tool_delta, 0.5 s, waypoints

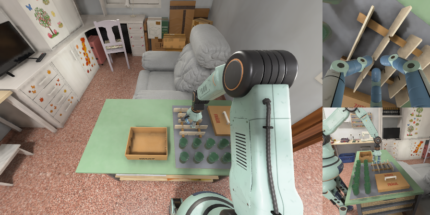R 201 691 433, 0 100 -1, 1 1 100, 18, tips 0 -17 147, 15 8 146, -15 8 146. Base. Camera 1567, 0 77 64, 100 0 0

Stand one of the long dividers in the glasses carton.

R493503520500500500493t500506500i496498501m504498501 B500500500
